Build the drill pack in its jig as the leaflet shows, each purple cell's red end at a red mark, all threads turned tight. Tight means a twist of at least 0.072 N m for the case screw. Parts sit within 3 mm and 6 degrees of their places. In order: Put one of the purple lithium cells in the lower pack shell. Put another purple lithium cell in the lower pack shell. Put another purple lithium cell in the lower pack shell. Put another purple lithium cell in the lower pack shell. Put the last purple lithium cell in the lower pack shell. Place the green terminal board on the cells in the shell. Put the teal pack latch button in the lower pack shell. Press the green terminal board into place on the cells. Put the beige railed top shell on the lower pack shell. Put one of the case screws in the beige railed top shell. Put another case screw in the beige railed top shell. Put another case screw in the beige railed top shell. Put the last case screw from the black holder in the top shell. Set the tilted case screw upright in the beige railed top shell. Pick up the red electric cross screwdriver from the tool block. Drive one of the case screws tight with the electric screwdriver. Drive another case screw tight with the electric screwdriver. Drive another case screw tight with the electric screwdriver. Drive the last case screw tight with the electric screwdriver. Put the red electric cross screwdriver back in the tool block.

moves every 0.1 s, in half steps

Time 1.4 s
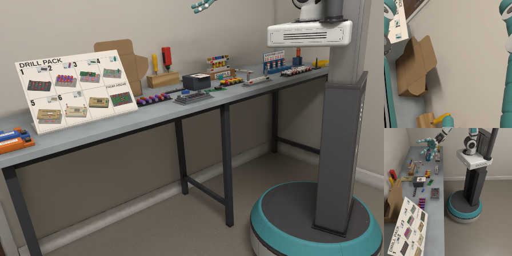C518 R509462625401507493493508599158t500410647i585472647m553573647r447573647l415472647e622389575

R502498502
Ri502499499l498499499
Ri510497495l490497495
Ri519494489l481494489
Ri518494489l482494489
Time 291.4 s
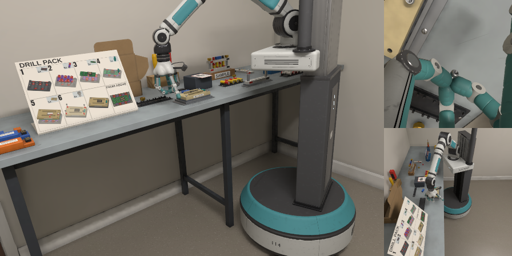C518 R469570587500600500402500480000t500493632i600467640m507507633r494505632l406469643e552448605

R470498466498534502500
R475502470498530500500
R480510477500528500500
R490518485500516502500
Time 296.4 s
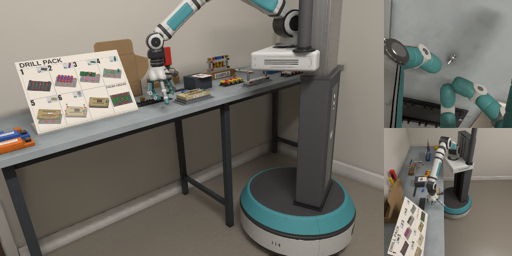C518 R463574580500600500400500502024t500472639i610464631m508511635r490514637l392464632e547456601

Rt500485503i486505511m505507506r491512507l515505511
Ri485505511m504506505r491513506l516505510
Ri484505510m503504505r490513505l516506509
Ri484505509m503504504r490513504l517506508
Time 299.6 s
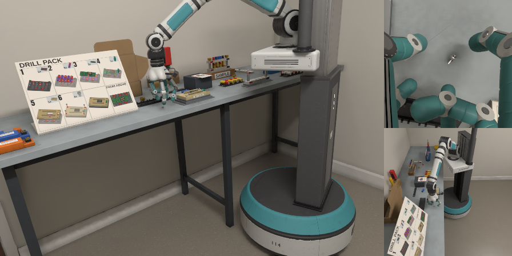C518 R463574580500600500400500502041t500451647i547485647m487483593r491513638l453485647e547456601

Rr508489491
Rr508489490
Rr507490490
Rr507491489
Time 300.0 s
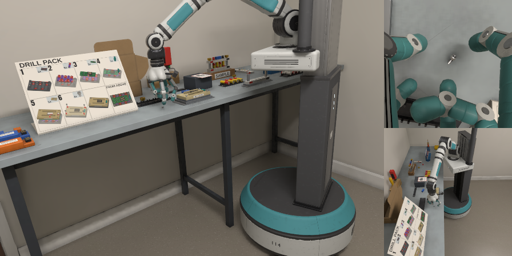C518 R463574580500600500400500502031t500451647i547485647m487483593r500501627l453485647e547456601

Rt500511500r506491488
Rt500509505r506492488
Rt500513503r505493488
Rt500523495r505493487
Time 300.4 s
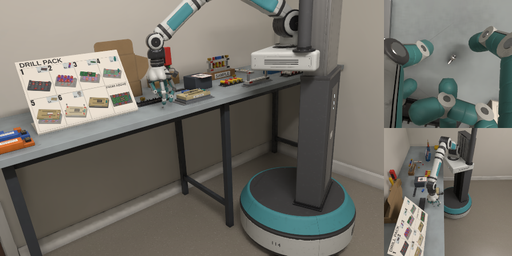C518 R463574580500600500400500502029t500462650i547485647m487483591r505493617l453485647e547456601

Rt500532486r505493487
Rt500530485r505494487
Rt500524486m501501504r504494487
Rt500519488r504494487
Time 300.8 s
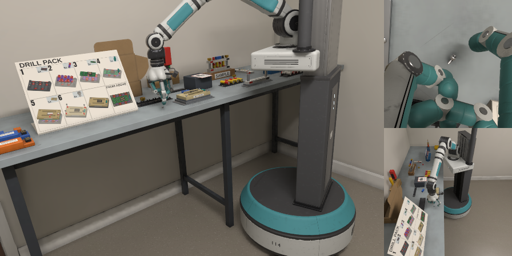C518 R463574580500600500400500502009t500497634i547485647m487482587r507490612l453485647e547456601

Rt500518487r504494487
Rt500517482r504494486
Rt500518479
Rt500518477
Rr503494487
Rt500517477i490503500r503494486l510503500
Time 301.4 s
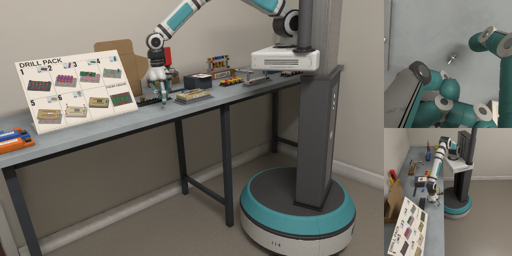C518 R463574580500600500400500502012t500507629i547485647m487482586r509491610l453485647e547456601

Ri493502502l507502502
Ri493502502l507502502
Rt500517477i493502502r502494487l507502502
Rt500517476i492503501l508503501
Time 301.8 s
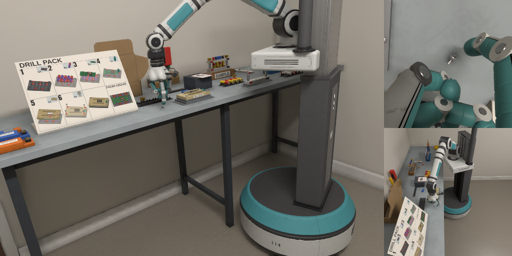C518 R463574580500600500400500502012t500508629i539487649m486482586r509491610l461487649e547456601

Ri490503500l510503500
Rt500517475i489504499l511504499
Ri489504498l511504498
Ri489504498l511504498
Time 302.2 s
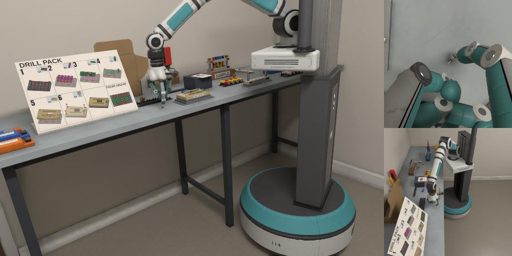C518 R463574580500600500400500502013t500508629i527491649m486482585r509492609l473491648e547456601

hold
Rt500518477r502494488
Rt500518478
hold
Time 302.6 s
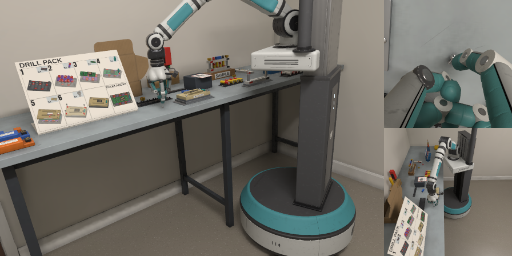C518 R463574580500600500400500502013t500510629i520494647m486482585r509492610l480494647e547456601

R502498500502496500500t500518477
R503500495508470499500
R505500493516442499500r502493488
R505500493522430498500t500517475
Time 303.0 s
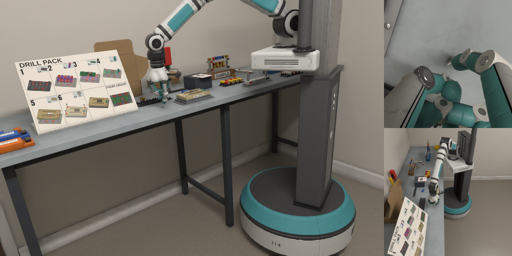C518 R463574579499600509404502473014t500511629i520494647m486482585r509493610l480494647e547456599

R505500493522428498500t500517476
R505500493521428495500t500516479
R505500493525428492500
R503500493527430490500
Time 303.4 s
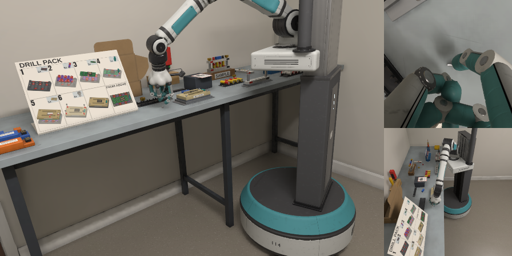C518 R464575578495597525433515427014t500511630i520494647m486482585r509493610l480494647e548458593

R503500493526432486500
R505500495528434483500
R505500493529436481500t500516477
R505500493531436481500
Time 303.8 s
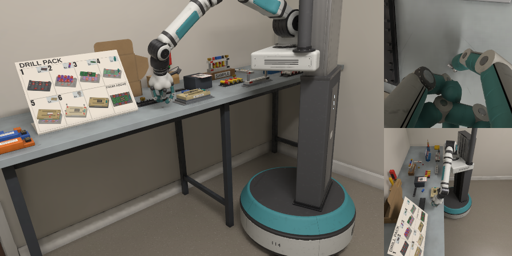C518 R464575577490590542479539410014t500511629i520494647m486482585r509493610l480494647e548461587

R505502493529434481500t500517476
R507502493529434479500t500516480
R505502493527440479500
R505506495516464487500
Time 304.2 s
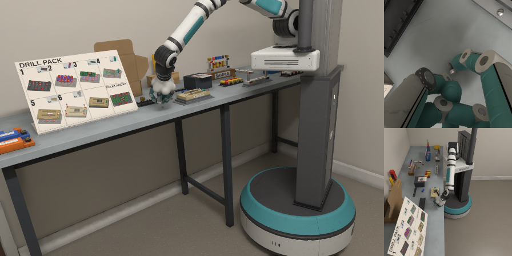C518 R464576576481582553527557422014t500511630i520494647m486482585r509493610l480494647e549463582

R504508499506488497500
R502504502t500516479
R502500502500500500500t500516478
Rt500516477
R502498500
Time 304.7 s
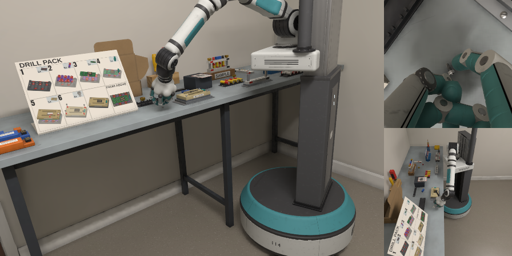C518 R464577576480582554529557423014t500511629i520494647m486482585r509493610l480494647e549464581

Rt500515480i496501500l504501500
hold
hold
hold
Rt500515479
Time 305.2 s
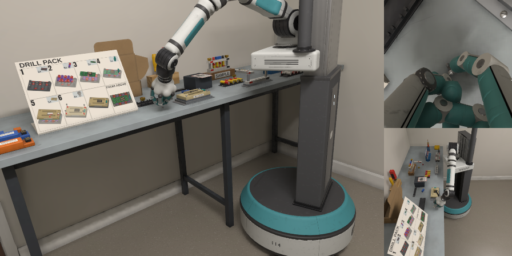C518 R464577576480582554529557423015t500512629i516495647m486482585r509493610l484495647e549464581

Rt500516478
hold
Rt500515481
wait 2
R502504500t500510489m502501507r500495493
R502510502500502500500
R502512502t500511488
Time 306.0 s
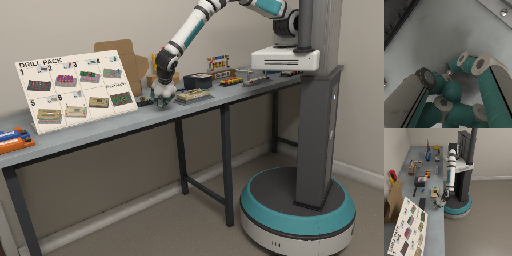C518 R464579576481582554528557423014t500511631i516495647m486482585r509493610l484495647e549465581

R502508502t500511487
R502504500
R502502500t500510489r500495493
R502504500t500510490
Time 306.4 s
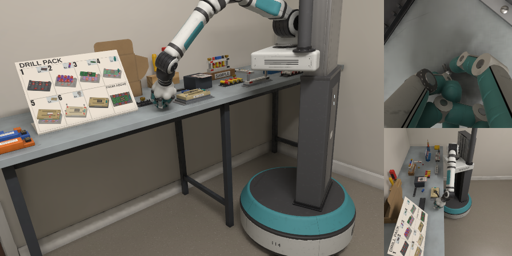C518 R464580576481582554528557423014t500511631i516495647m486482586r509493610l484495647e548466581

hold
R502500502
Rt500511489i499501499
Rt500511488l500501499
Ri498501499
Rt500511487i499500500
R504498499
Rt500511489i501500501l500501500
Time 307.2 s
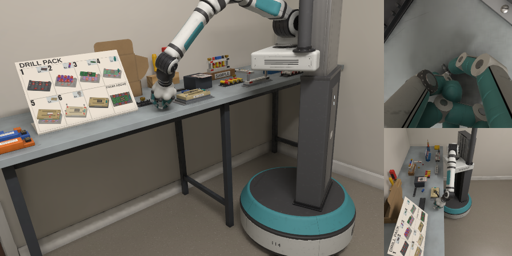C518 R464581576481582554528557423015t500512631i514495646m486482586r509493610l485495646e548467581

R502496500i502501501l499501501
Ri503501501l500502501
Ri503501501l500501501
Rl500500501
Rt500511487i496501500l500499500
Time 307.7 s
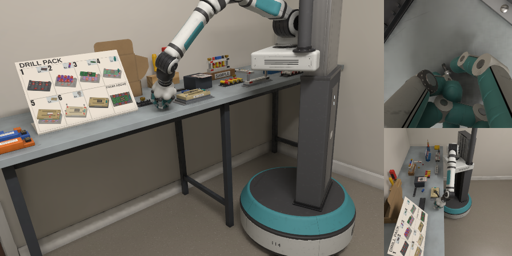C518 R464580576480582554528557423015t500512632i517496647m486482586r509493610l485496647e548467581

Ri496500500l504500500
hold
Rt500511489i496500500
Ri496501500l504502500
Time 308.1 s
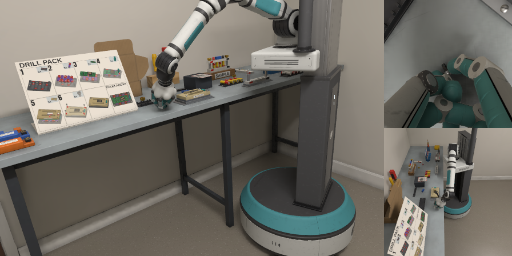C518 R464580576481582554528557423015t500512631i512495648m486482586r509493610l488495647e548467581

hold
Ri497503499l503503499
Rt500511488i495504498l504504499
Rt500511487i494505497l505505498
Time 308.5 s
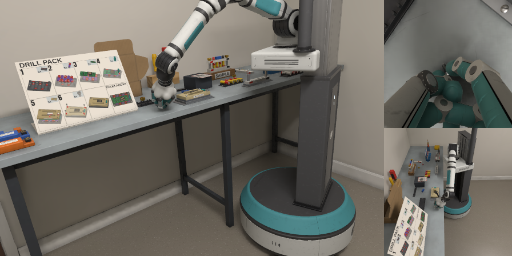C518 R464580576480582554528557423015t500512632i509497647m486482586r509493610l490496648e548467581

Ri494506496l505506497
Ri493505495l507506495
Rt500511489i492504495
Ri492502495l508504495
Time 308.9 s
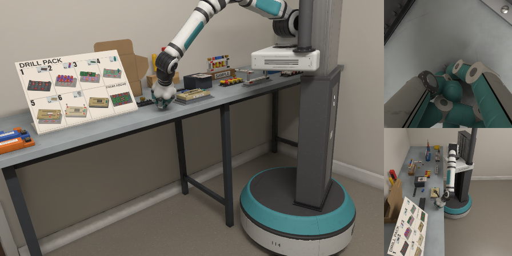C518 R464580576480582554528558423015t500513632i508499646m486482586r509493610l492499647e548467581

Ri491501495
R504498499i491499495
R504496499i491499495
R502494502t500511487i492499496
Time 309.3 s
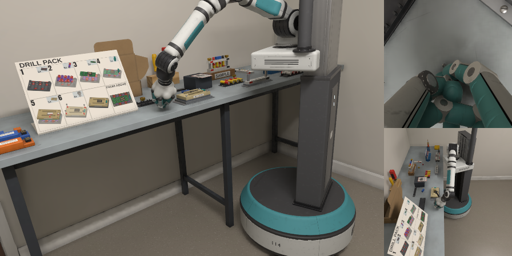C518 R464580575480582554528557423015t500512632i504496645m486482586r510493610l494501645e548466581

R502492502t500511486
R502490502i495503497l505501497
R502490502t500511489i503503501
hold
